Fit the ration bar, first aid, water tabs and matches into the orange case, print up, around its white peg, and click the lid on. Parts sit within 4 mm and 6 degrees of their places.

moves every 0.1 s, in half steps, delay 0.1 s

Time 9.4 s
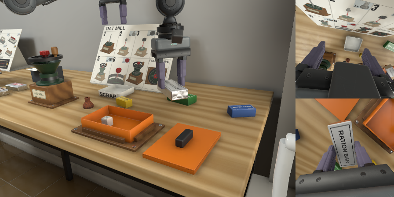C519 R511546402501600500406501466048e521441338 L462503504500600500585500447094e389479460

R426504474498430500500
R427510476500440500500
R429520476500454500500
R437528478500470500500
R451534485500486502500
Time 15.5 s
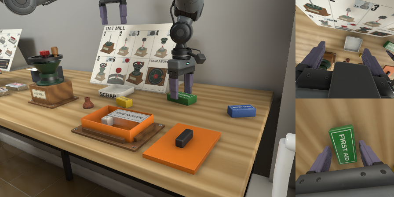C519 R525566442500600500428500430054e515460380 L462503504500600500585500447094e389479460

hold
hold
R502500500500500500494
hold
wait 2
R498474500
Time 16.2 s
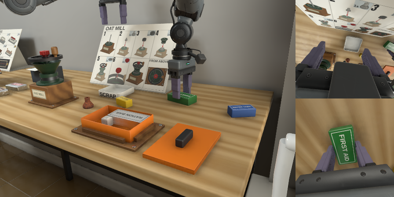C519 R526566442500600500428500430051e515460380 L462503504500600500585500447094e389479460

R497446497
R490418484500498500500
R473406465500496500500
R452430437500492500500
R433464415499490502500e516470418
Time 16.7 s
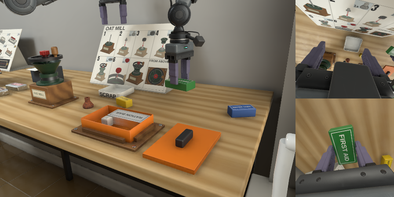C519 R521548437501600501430501429051e521451366 L462503504500600500585500447094e389479460

R421488401499488502500e509474418
R421498399500488502500
R420502398499488502500
R423502399498488500500
R423500401500486500500
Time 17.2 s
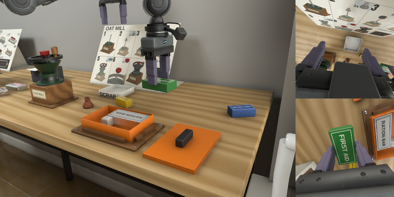C519 R500545409500600500438500421051e521445344 L462503504500600500585500447094e389479460

R423502401500488502500
R424514403500490502500
R430528412500492500500
R449538434
R470538462500498500500
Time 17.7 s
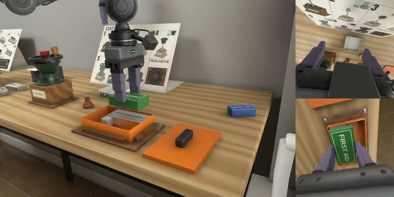C519 R482549386500600500446500416051e519441332 L462503504500600500585500447094e389479460

R488522482
hold
R500500498
hold
R500502500
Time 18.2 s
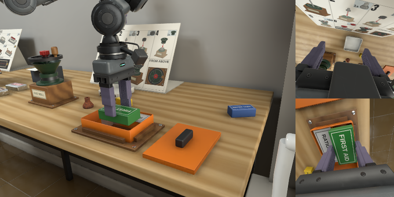C519 R478554380500600500447500415051e518442330 L462503504500600500585500447094e389479460

R500510500
R500518500
R500520500
R500518500
R502518500
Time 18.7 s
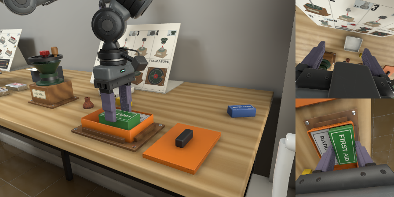C519 R478558380500600500447500415051e517445331 L462503504500600500585500447094e389479460

R500518500
R500512500
hold
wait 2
R500500502500500500510
R500500502500500500509
